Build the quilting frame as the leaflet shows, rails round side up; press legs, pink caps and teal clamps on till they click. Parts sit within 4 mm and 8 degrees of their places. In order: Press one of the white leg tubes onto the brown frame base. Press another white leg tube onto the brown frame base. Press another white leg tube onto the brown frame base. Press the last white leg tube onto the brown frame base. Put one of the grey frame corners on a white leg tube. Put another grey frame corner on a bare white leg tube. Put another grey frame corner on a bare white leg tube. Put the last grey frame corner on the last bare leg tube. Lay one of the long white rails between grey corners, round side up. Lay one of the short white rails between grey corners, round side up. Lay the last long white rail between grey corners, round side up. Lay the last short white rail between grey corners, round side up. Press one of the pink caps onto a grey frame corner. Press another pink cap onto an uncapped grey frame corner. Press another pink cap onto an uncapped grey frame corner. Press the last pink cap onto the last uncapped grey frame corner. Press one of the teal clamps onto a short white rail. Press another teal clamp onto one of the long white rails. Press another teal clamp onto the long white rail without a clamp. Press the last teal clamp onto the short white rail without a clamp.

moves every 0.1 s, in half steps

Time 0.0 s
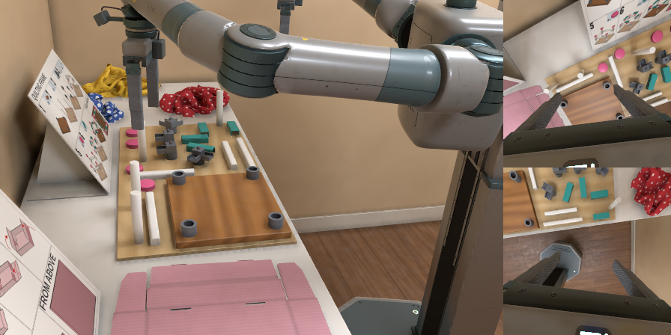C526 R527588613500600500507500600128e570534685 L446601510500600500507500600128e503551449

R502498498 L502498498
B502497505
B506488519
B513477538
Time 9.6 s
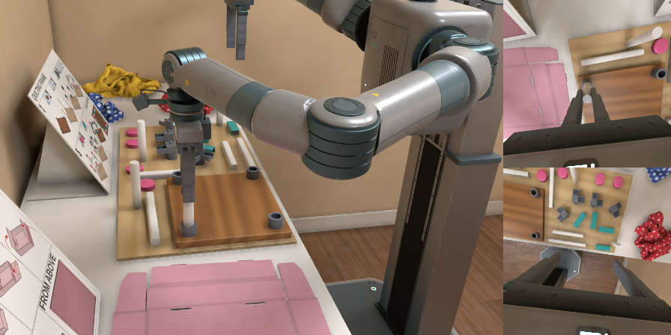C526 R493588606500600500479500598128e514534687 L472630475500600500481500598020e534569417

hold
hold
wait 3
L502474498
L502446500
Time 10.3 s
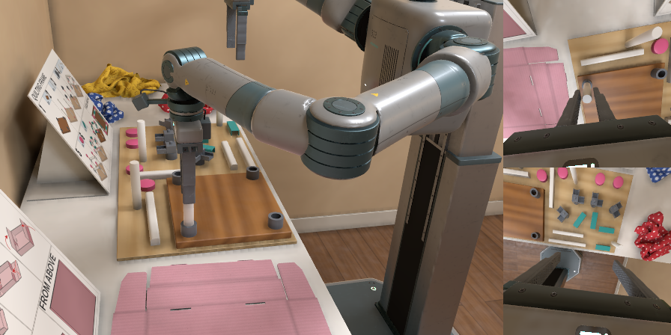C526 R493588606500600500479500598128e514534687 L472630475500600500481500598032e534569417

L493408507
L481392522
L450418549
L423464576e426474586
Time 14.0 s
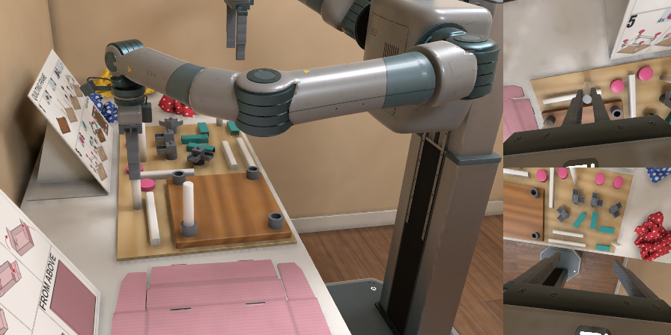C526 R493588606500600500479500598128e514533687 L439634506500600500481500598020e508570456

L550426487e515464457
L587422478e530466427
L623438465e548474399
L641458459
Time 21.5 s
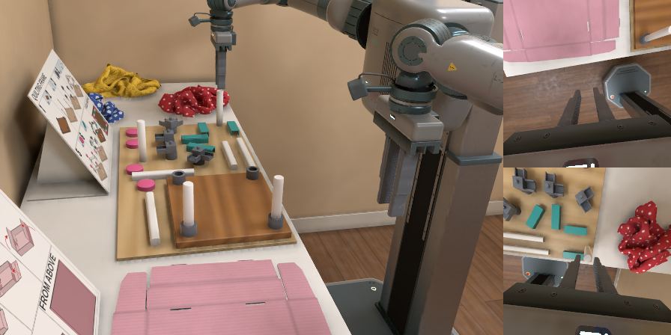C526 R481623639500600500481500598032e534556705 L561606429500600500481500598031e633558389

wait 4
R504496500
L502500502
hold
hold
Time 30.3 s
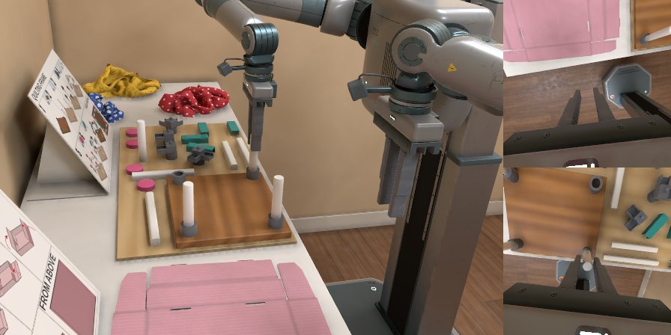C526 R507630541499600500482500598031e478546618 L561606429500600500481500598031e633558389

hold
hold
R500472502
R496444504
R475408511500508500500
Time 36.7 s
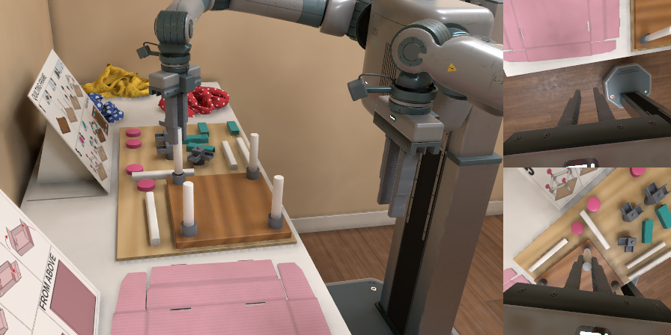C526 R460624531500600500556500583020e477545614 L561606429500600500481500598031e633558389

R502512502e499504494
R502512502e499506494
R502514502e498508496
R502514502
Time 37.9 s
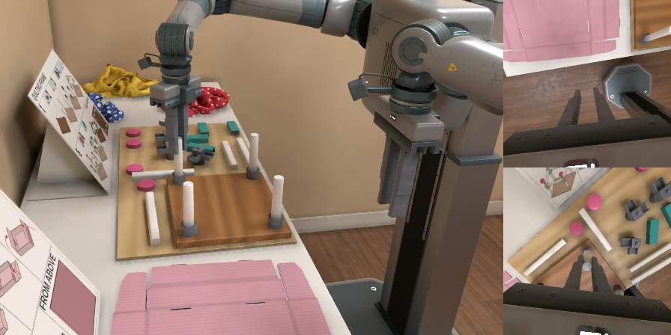C526 R460630531500600500556500583020e477548613 L561606429500600500481500598031e633558389

R502520502
R500522502
R500498502
hold
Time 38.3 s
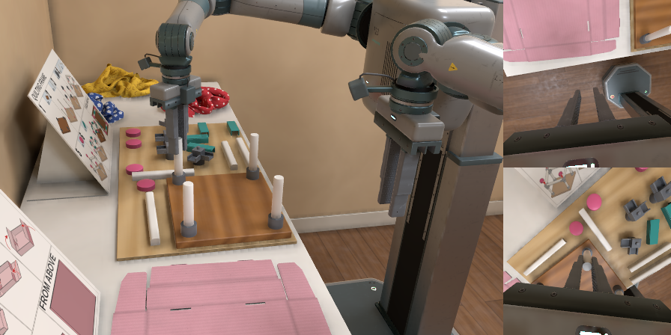C526 R460630531500600500556500583020e477549613 L561606429500600500481500598031e633558389

hold
hold
hold
hold
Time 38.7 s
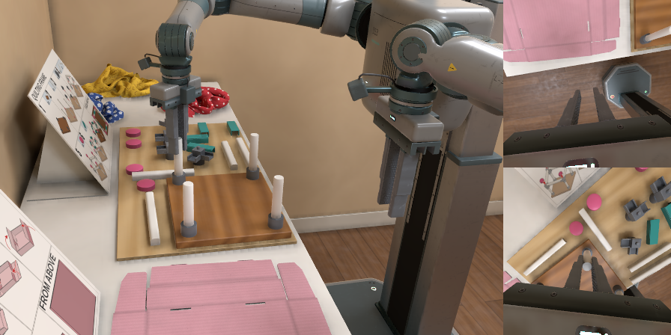C526 R460630531500600500556500583020e477548613 L561606429500600500481500598031e633558389

R500498500500500500510
hold
hold
hold
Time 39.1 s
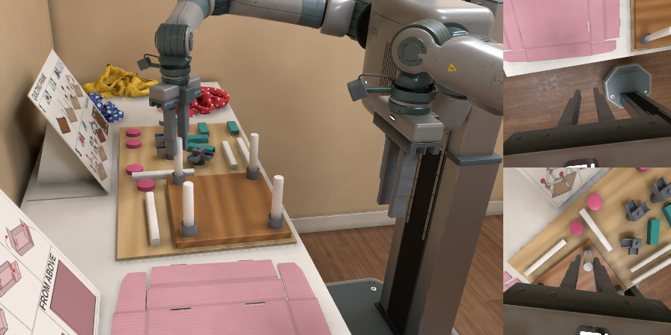C526 R460631530500600500556500583030e477548613 L560606429500600500481500598031e633558389

R504498504
hold
hold
hold
R502474502
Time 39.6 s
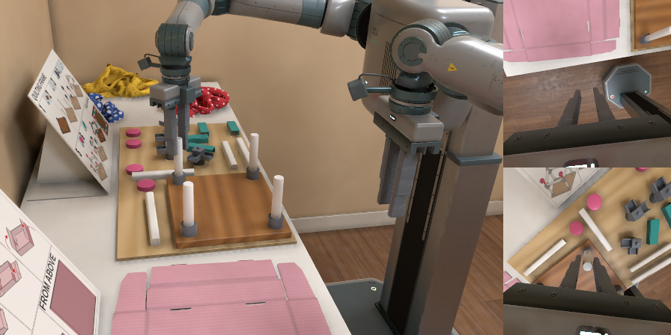C526 R460630531500600500556500583030e477548613 L561606429500600500481500598031e633558389

R502446502
R502406504500502502500
R500388514500506500500
R493420547500522500500
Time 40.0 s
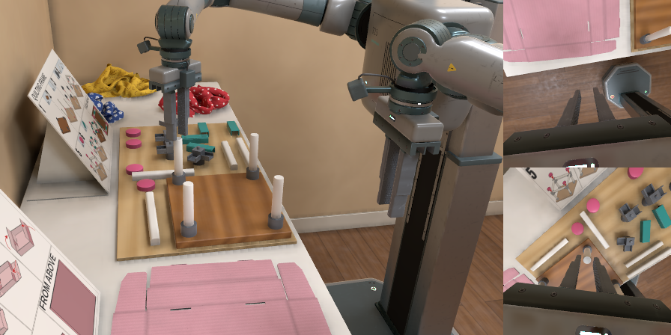C526 R460618531500600500557500582030e478542614 L561606429500600500481500598031e633558389

R483472585500540500508
R473530614500554500500e508510593
R470560623500560500500e509524598
R472574624500560500500
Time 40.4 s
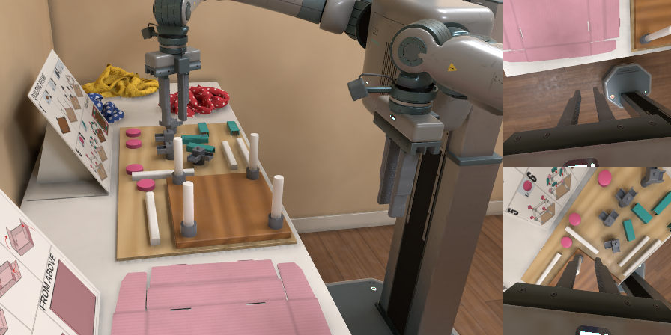C526 R456618547500600500577500564038e480541628 L560606429500600500481500598031e633558389

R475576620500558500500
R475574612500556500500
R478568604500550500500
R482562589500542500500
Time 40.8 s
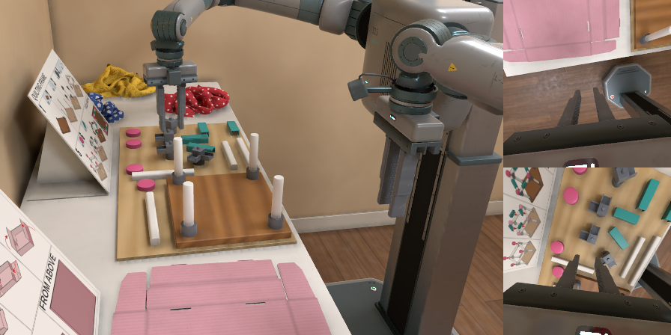C526 R452631566500600500593500536038e482548644 L561606429500600500481500598031e633558389

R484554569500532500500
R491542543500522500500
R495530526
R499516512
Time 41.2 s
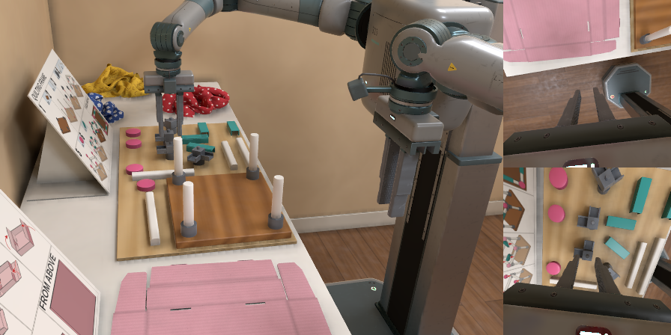C526 R450639575500600500598500521038e484552650 L561606429500600500481500598031e633558389

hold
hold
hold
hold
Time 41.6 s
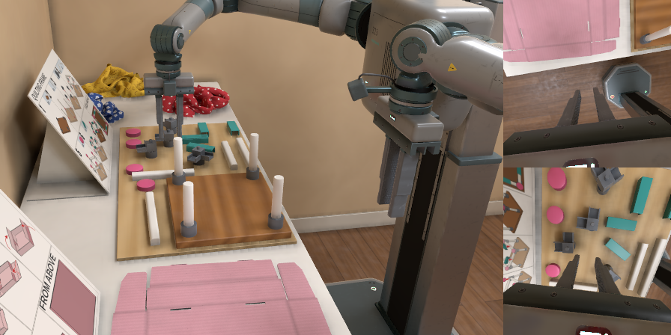C526 R449640575500600500598500521038e484553651 L561606429500600500481500598031e633558389

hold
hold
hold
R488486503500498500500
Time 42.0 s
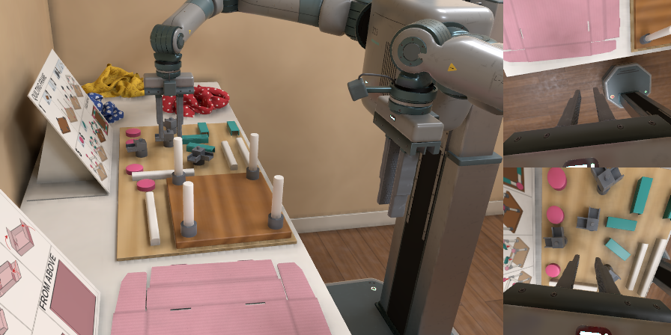C526 R449640575500600500598500521038e484553651 L561606429500600500481500598031e633558389

R471476505500492500500e497488490
R441472509500486500500e494488481
R418482513500478500500e489498471
R412506512500478500500e486516464
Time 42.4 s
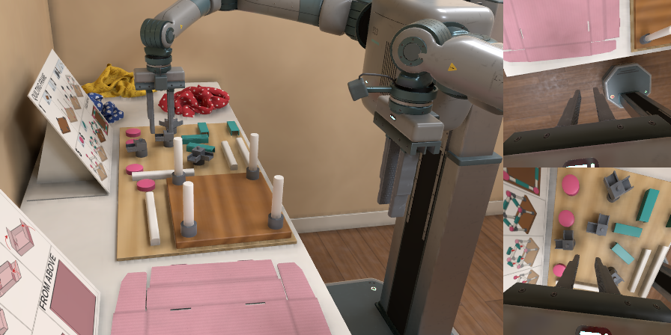C526 R441637576500600500596500527038e483551648 L561606429500600500481500598031e633558389

R422532511498480502500e484530464
R449550508
R471554507500492502500
R489544505
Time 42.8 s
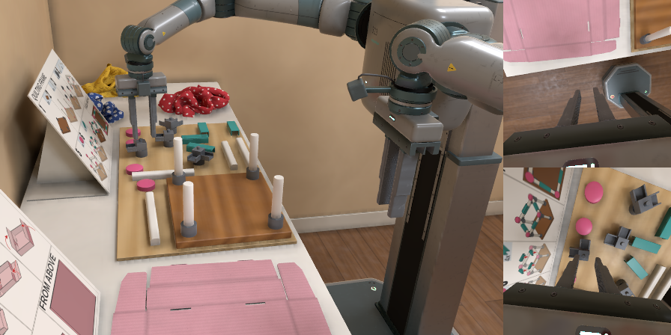C526 R431643577501600500593500536038e481556644 L560606429500600500481500598031e633558389

R496530502
R500516502
R502514502500500500462
hold
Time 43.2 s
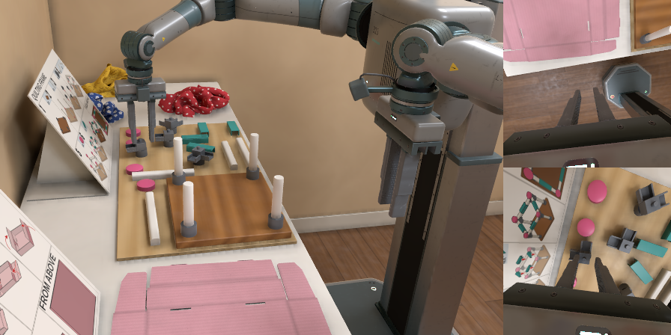C526 R430646577499600500593501537038e481558643 L561606429500600500481500598031e633558389

hold
R504514504
hold
hold
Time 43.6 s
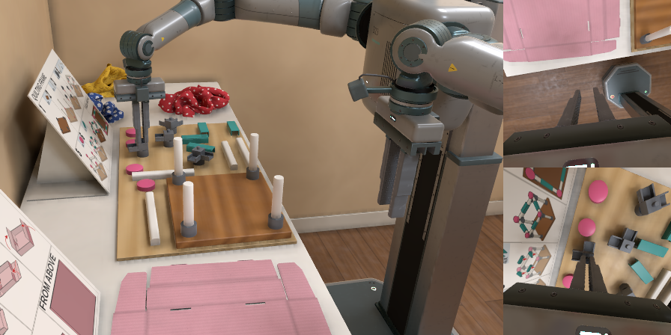C526 R429646577499600500593501537008e481558642 L561606429500600500481500598031e633558389

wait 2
R504506502500500500530
R502496502
R502478502
R502460502
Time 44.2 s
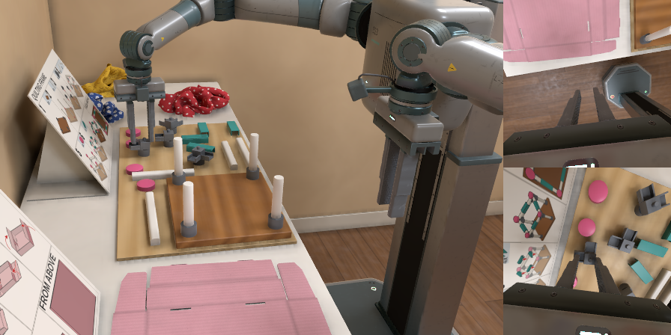C526 R429645577499600500593501537038e481557643 L560606429500600500481500598031e633558389

R502460500
R504474500
hold
hold
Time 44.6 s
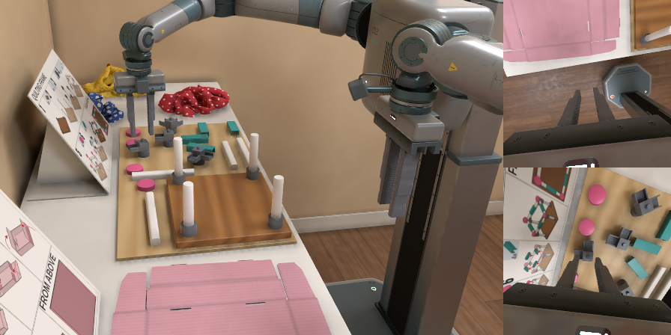C526 R429640577499600500593501537038e481555643 L561606429500600500481500598031e633558389

hold
hold
R502510504500494500500
R501520506500486500500
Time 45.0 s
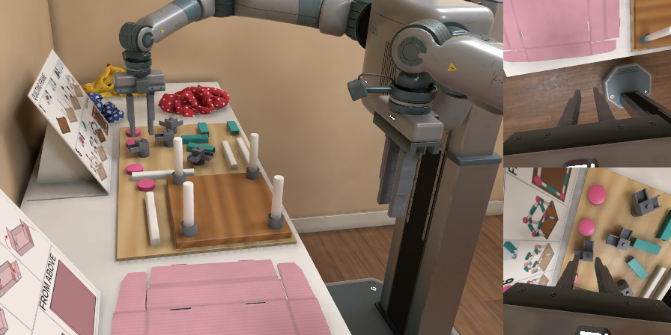C526 R429640577499600500593501538038e481555643 L561606429500600500481500598031e633558389

R501532508500484500500
R501536506500488500500
R502530504500492500500
R502522502
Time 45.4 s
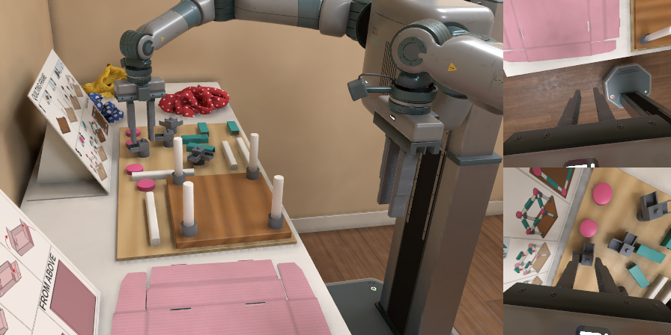C526 R429645578500600500590500544038e481558643 L561606429500600500481500598031e633558389

hold
R502504502500500500462
hold
hold
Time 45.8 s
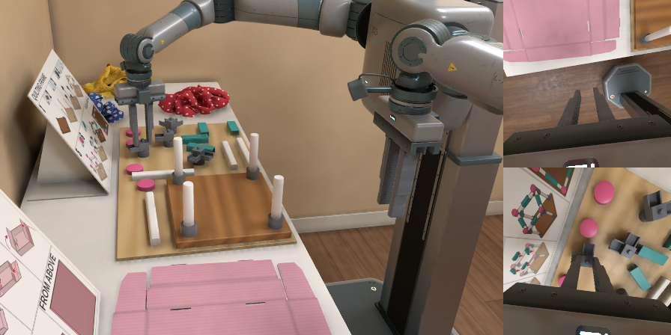C526 R429648578500600500589500545027e481559643 L561606429500600500481500598031e633558389

hold
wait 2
R512476497500494500500
R529454489500486500500
R566430471500468500500
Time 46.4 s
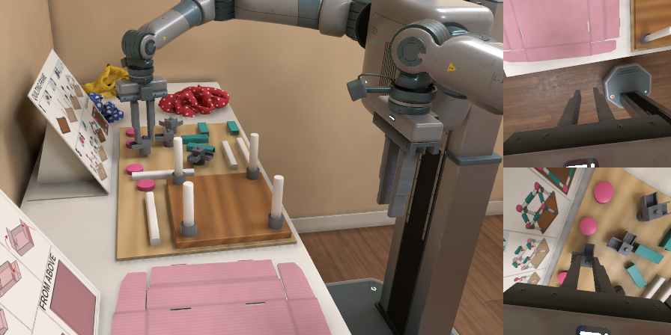C526 R432644576499600500587500549027e481557643 L560606429500600500481500598031e633558389

R602422455500452500500e507450511
R627422444500440500500e507446507
R638422439500436498500
R640426437500434498500
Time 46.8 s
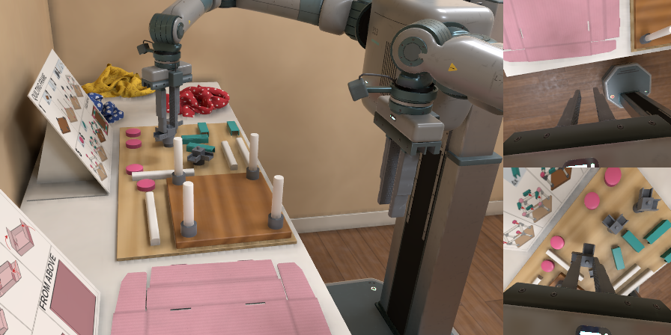C526 R452631567498600500566501575027e483549646 L561606429500600500481500598031e633558389

R640426435500432496500
R642426437500432498500
R642426437500432498500e497450457
R642426437500432498500e496448445
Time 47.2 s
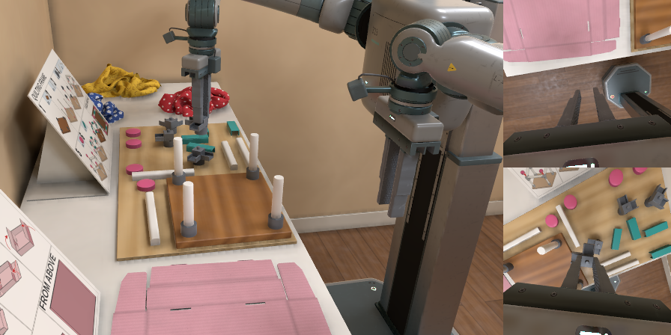C526 R475619556498600500532501595027e483541641 L560606429500600500481500598031e633558389

R640428435500434498500e495448435
R636436437500436498500e494454427
R627448442500438498500e495462423
R610474452500446498500e494476427
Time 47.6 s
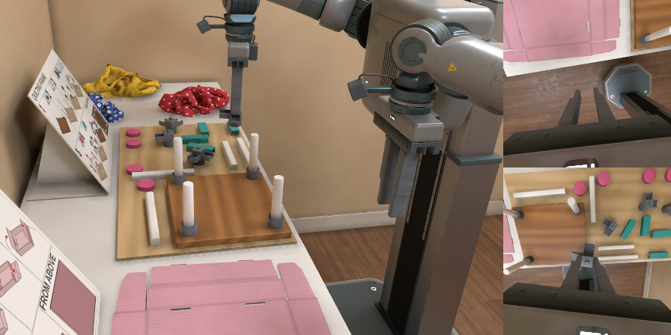C526 R497608545498600500495500600027e482532630 L561606429500600500481500598031e633558389

R589496462500458498500
R559514476500474498500
R532520487500486498500
R514516498
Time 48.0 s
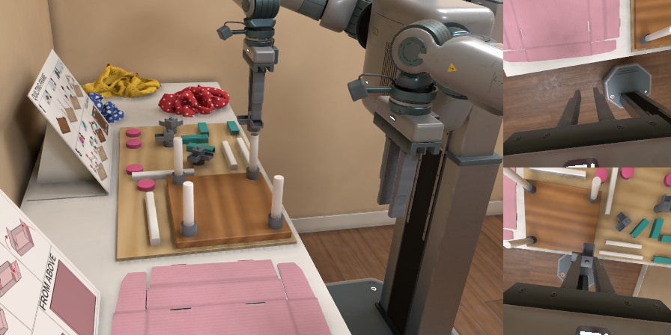C526 R506610541499600500480500598027e481531621 L561606429500600500481500598031e633558389

hold
hold
hold
hold
hold
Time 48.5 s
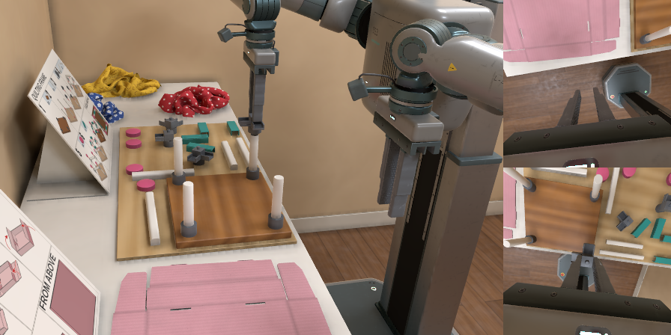C526 R507611541500600500479500598027e481532621 L561606429500600500481500598031e633558389

R500500502
R502506500
R502510500
R502512500
R502512502
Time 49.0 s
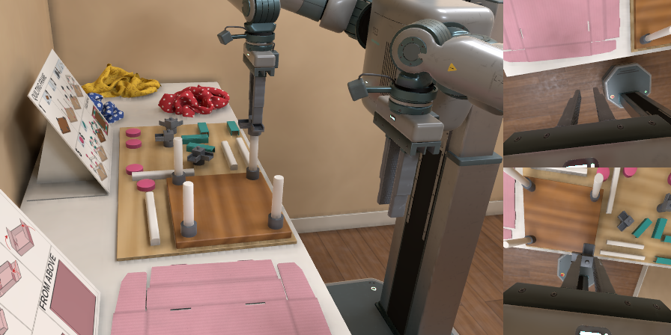C526 R507613540500600500479500598027e480533620 L561606429500600500481500598031e633558389

R502512502
R502514502
R502514502
R502512502
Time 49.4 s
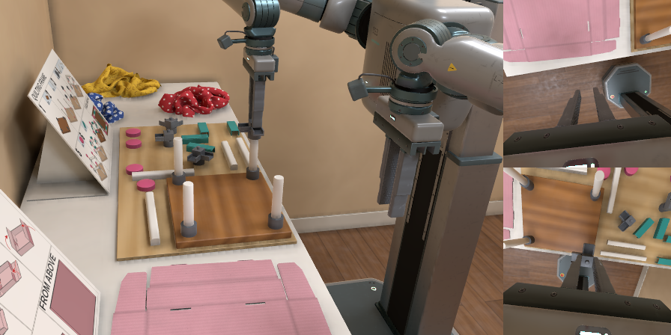C526 R507615540500600500479500598027e480535620 L561606429500600500481500598031e633558389

R502512502
R502512502
R502514502
R502514502
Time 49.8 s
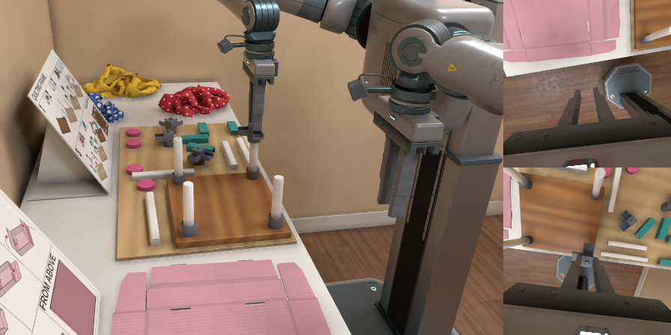C526 R507617540499600500479500598027e479537620 L561606429500600500481500598031e633558389

R502514502
R502512502
R502498502
hold
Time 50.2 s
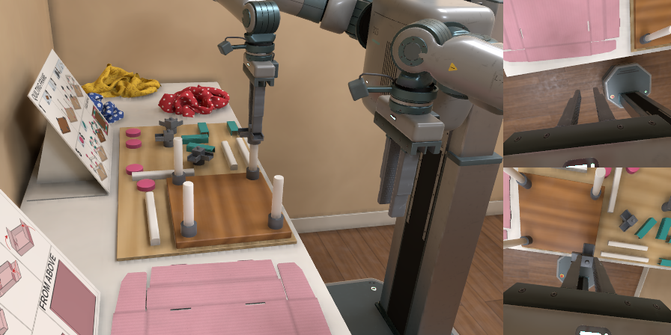C526 R507618540499600500479500598027e479537620 L561606429500600500481500598031e633558389

hold
hold
hold
hold
R502498502500500500511
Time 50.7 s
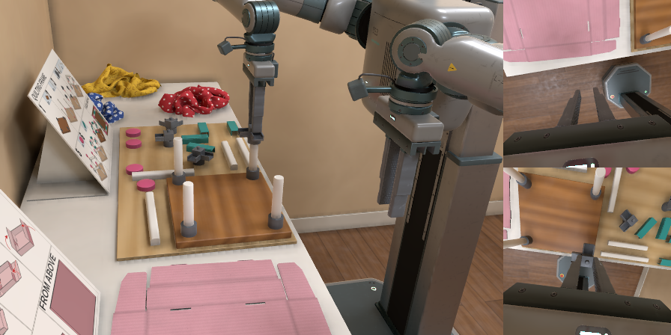C526 R507618540499600500479500598027e479537620 L561606429500600500481500598031e633558389

hold
hold
hold
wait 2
R500474504
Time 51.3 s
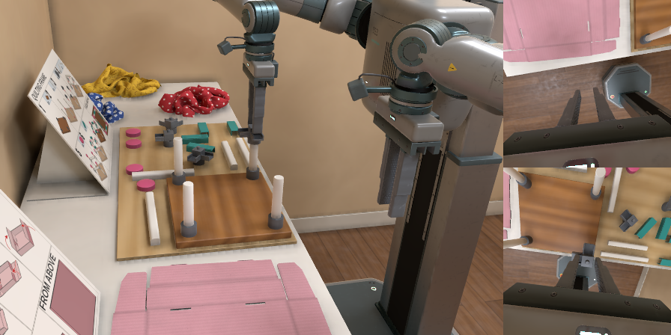C526 R507618540500600500479500598038e479537620 L561606429500600500481500598031e633558389

R493450509498504500500
R465440528498518500500
R436456553500532500500
R410502570500544500500e512510590
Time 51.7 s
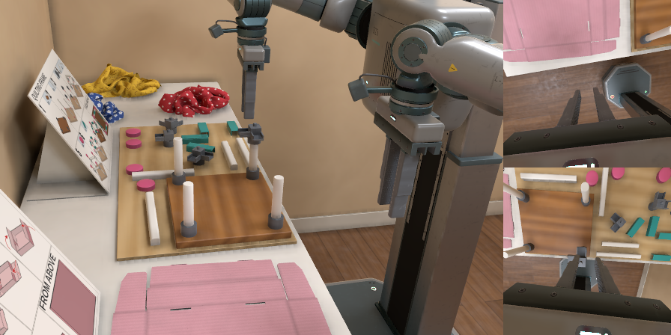C526 R502610544500600500487500599038e481533626 L561606429500600500481500598031e633558389

R401550579500548500500e510536592
R399586579500548500500
R401598577500548500500
R408598570500544500500
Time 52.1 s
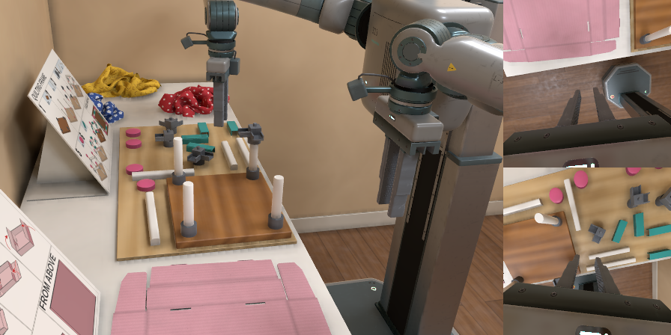C526 R483623558501600500519500598038e483541641 L560606429500600500481500598031e633558389

R416592565500542502500
R432582555500534502500
R447568544500526502500
R467550528500516502500
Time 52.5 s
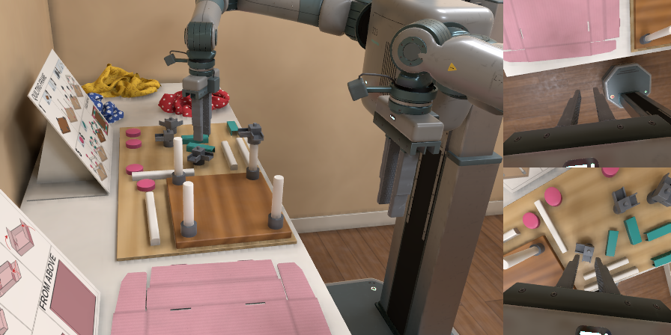C526 R471637567501600500537500593038e484551649 L561606429500600500481500598031e633558389

R480534518500510502500
hold
hold
R500500502
hold
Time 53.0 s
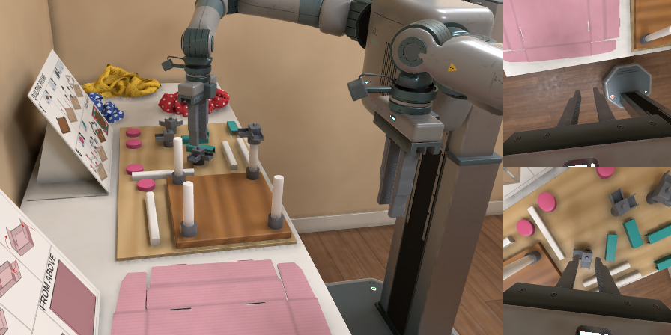C526 R469640568500600500540500592038e484554651 L561606429500600500481500598031e633558389

hold
R502512502
R502526500e495506487
R502534500e495514489
R500534500
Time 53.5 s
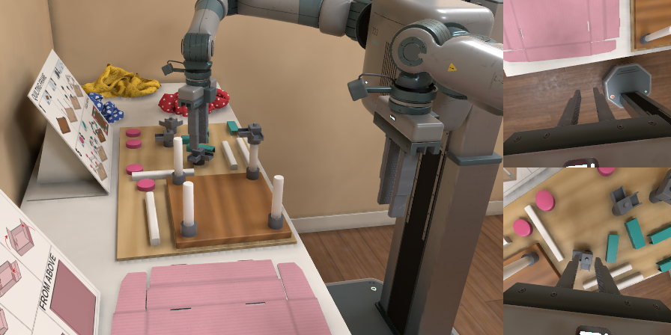C526 R469644568500600500540500592038e484555650 L561606429500600500481500598031e633558389

R502526502
R502518502
hold
R502502502
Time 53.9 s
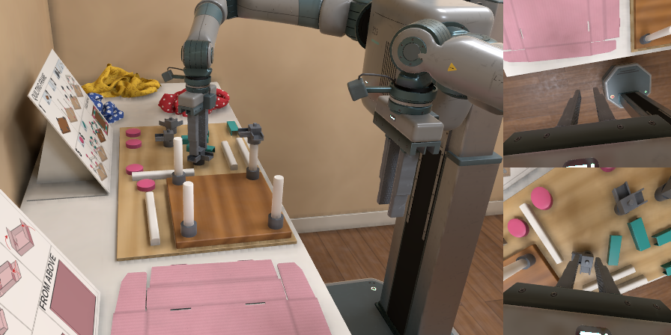C526 R469648568500600500540500592038e483557649 L561606429500600500481500598031e633558389

hold
R502500502500500500462
hold
hold
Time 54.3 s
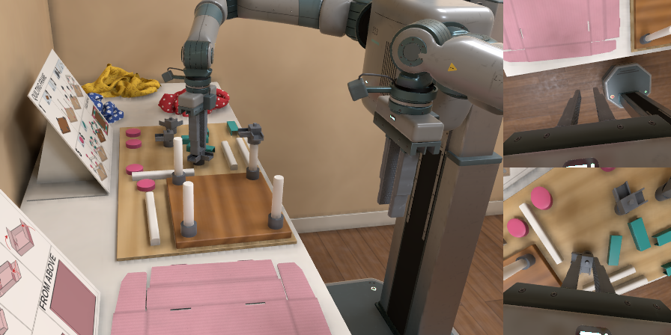C526 R469648568500600500540500592027e483557649 L561606429500600500481500598031e633558389

R502498502
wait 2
R502474502
R500446498500498500500
R496406483500492502500
R494382467502484500500
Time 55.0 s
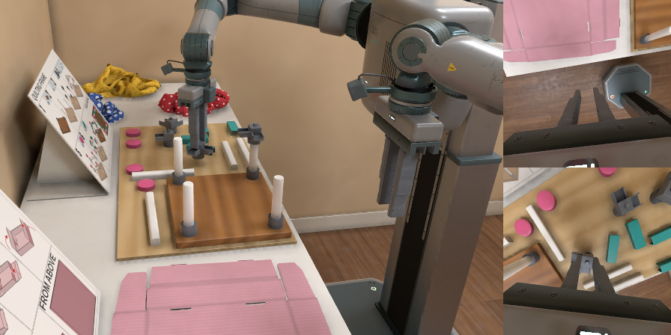C526 R469643568500600500540500592027e484554649 L560606429500600500481500598031e633558389

R488374442502472500500e490430449
R482378424500462500500e486432426
R478390405500454500500
R474402394500448500500
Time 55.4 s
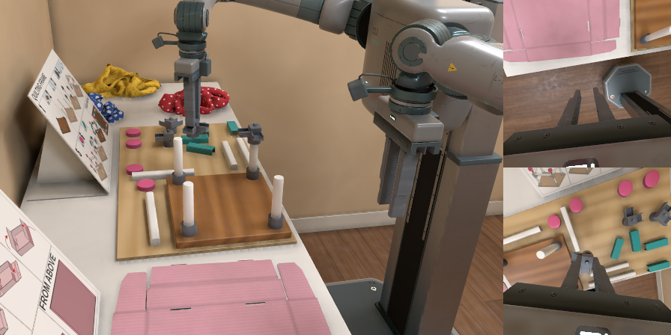C526 R466620556500600500520500598027e482542639 L561606429500600500481500598031e633558389

R474418388500446500500
R476436393500448500500
R478462407500454502500
R482488426500464502500
